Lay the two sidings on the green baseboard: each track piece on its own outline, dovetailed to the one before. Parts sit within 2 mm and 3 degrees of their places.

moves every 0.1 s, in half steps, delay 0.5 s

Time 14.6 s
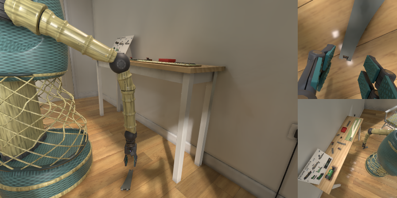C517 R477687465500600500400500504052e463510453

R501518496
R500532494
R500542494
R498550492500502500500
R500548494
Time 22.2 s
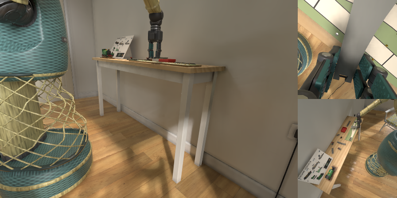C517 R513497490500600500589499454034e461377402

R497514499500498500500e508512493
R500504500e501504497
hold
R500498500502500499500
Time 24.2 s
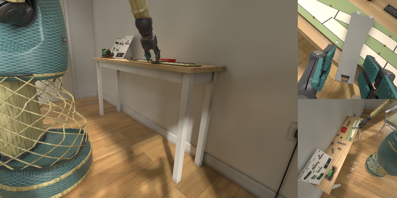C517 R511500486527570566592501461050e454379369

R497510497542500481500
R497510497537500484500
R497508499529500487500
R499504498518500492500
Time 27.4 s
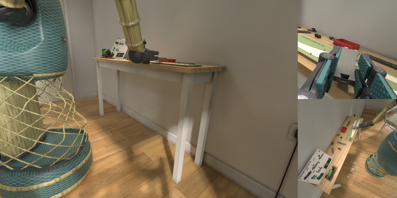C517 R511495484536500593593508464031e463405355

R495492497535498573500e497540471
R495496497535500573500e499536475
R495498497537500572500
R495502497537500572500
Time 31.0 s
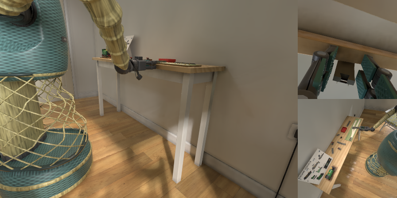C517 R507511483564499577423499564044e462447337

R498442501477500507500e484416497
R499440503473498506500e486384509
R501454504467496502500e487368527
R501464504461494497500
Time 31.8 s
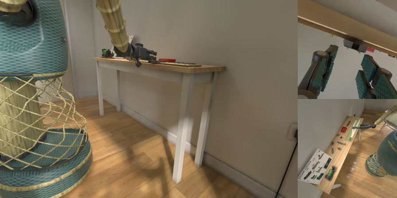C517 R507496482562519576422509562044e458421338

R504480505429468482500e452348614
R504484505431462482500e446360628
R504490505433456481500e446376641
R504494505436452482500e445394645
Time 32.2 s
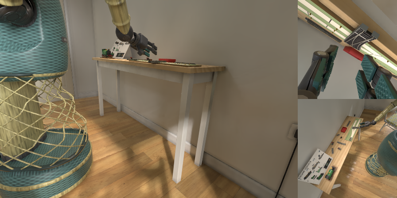C517 R507490483559537572419529552044e455398347

R504496505438446484500
R504500505441440485500
R504502505441434485500
R504506505444430488500
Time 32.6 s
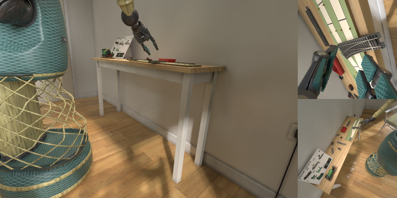C517 R508487483549563560418557508044e445368369

R504508505449428491500e488490594
R504510505454426493500e501502569
R504510505456422495500e511512543
R504510505460420498500e524520522
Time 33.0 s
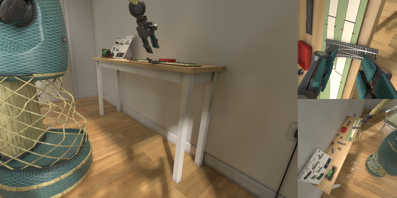C517 R508486484536582545437557448044e434349399

R504510505465420501500e532524509
R504510505468418504500e534526508
R501512504471418507500e537530503
R501510504477424507500
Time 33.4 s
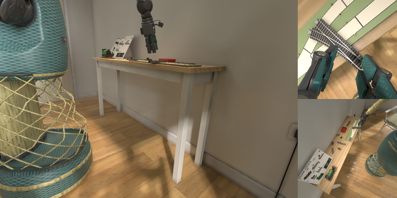C517 R509488485522594528484532407044e430346419

R501508502483436507500
R500506500488454508500
R501504502494472506500
R501504502497486503500
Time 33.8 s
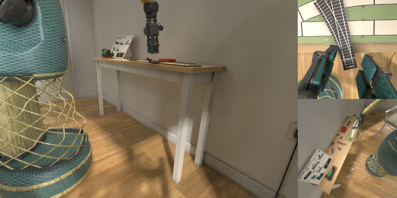C517 R510490486507599509551504414044e439353422

hold
hold
R498502501
R500514500
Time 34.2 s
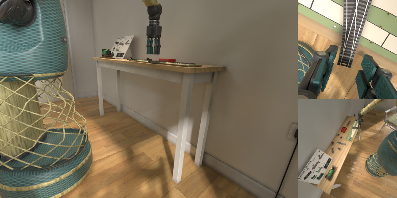C517 R510492486500600501578500437044e444358421

R501526502500502500500
R499536504
R499540503
R500536500
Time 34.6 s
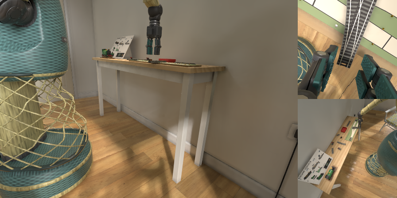C517 R510492486499600500580500440044e445359420

R500530500501502497500
R500518500
R498504501500500500500
hold
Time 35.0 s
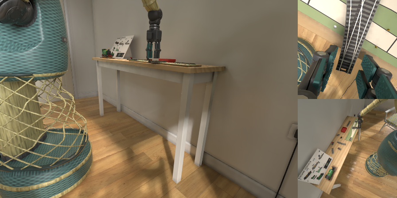C517 R510498487499600500579500439044e447361422

R500498500500500500460
R500500500500500500460
R500500500500500500460
R500500500500500500490
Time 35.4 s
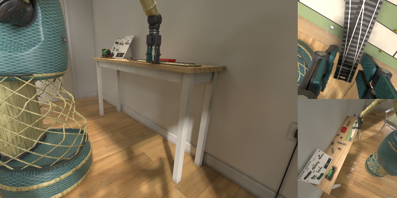C517 R510504487500600500579500439044e449364425

R500500500500500500490
R500500500500500500490
hold
hold
hold
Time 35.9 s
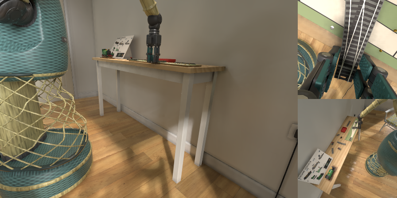C517 R510504487500600500579500439034e449364424

hold
R498500501e507506487
Re518516463
Re528524447
Re531530444
Re528534443
Re528538443
Re529540445
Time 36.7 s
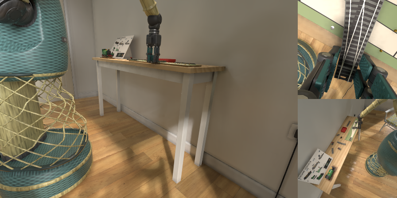C517 R510504487500600500579500439034e451365421

Re531544446
Re529548447
R498502501e528552447
Re528556447
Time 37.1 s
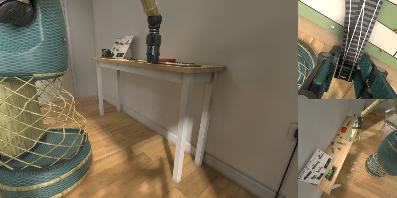C517 R510504487500600500579500439034e456370411

Re527558452
Re526560456
R501500502e523558459
R501492502e509526482
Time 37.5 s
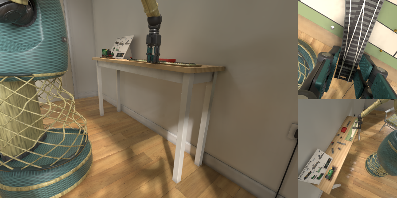C517 R510503487500600500579500439034e464382396

R501482502e494488502
R497466511500506500500e489474512
R499456523500514500500e490472520
R502460546500528500500e495474544
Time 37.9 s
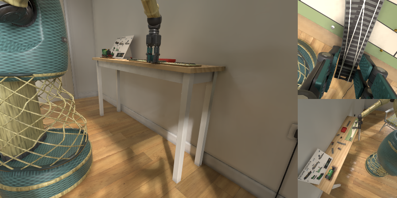C517 R510503487500600500579500439034e468392388

R503468570500544500500e499476570
R500484594498560501500e499478597
R497494610500574500500e499480616
R488498617499582498500e490478623
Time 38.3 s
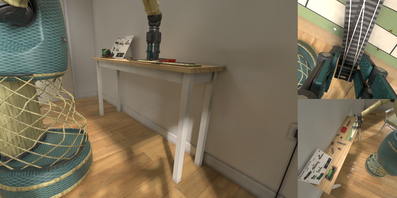C517 R510498488500600500577500436034e468393387

R475498615499588498500e479474622
R456500606501592497500e467466615
R439498594501592497500e455458604
R428502577502590499500e446454596
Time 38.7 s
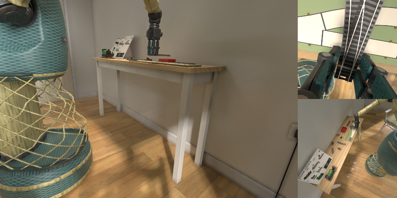C517 R510493505499600500547500412034e467387402

R424508566502584499500e446460582
R435516548502568499500e464478559
R451522532500548500500e476490545
R474522519500528500500e488498529
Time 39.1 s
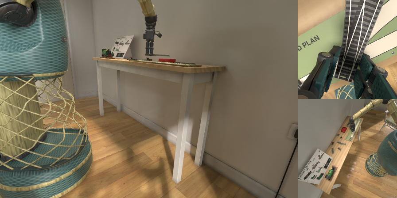C517 R501493532500600500472500404034e460379435

R486518509500514500500e495502516
R494510502e500502506
hold
hold
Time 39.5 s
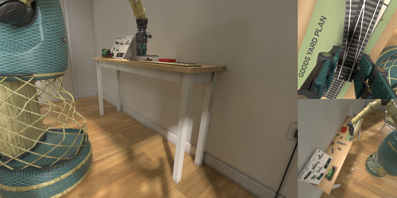C517 R488496543500600500430501428034e452374447

hold
hold
hold
hold
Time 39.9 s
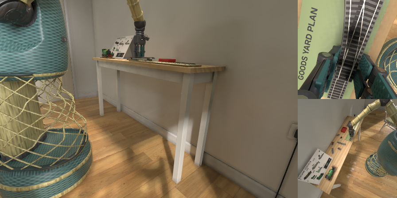C517 R485499545500600500424500436034e450373452

R499504498
R501508497
R500512500501500502500
R499514503
R499510504
R501504504
R501504502
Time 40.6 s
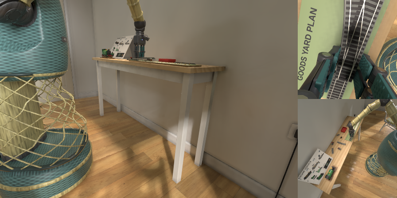C517 R485500544500600500424500435034e450374452

R499506498
R499508498
R498506501
R498504501
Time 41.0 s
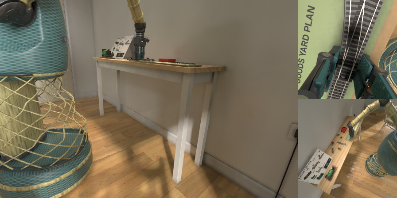C517 R485502545499600501424500435034e451375452

R498502501500500500500
hold
hold
R500500500500500500510
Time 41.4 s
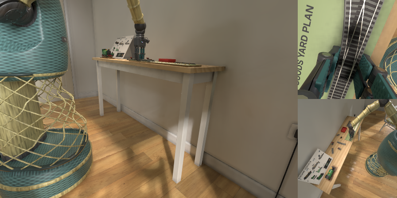C517 R485503545500600501424500435034e452376453

hold
R500500500
hold
R500496500
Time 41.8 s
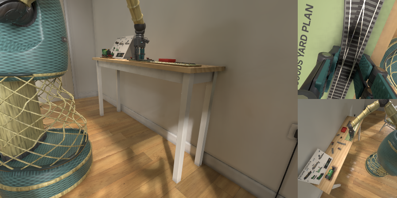C517 R485504545500600501424501435034e451376454

R500488500
R501478496500498500500
R503466489500492500500
R505464475500478500500e509490455
R509470455500460500500
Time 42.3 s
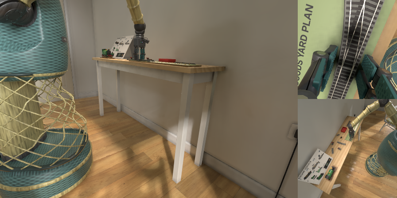C517 R485504545500600501424501435044e451376454

R517480434501444502500
R520486418501430502500e535510399
R521492407498422501500e537518390
R521494407498420501500e532522389
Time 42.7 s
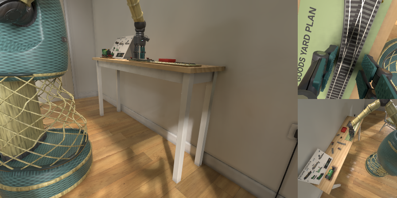C517 R486498543500600501427501432044e451373448

R520494416500426500500e523524400
R516494430500438500500e515520416
R511496448498456501500e511516440
R507498470498474501500e506508467
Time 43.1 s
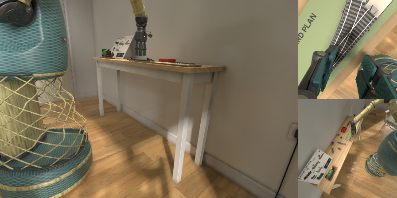C517 R489494528500600501466501406044e458374427

R502498487498486501500e503504484
R501500496
R500500500
hold
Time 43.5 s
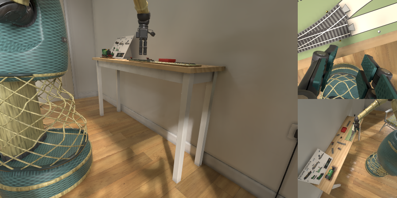C517 R493492510500600501517501401044e462379408

hold
B501500503
B504500513
B507500527
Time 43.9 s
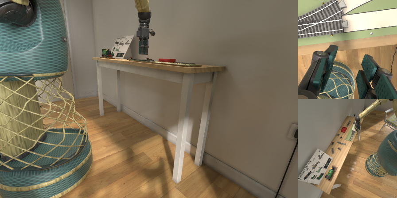C517 R494492507499600500526500403044e463380406

R501502504 B511500540
R499502504 B515501551
B518501562
R499502504 B520501568
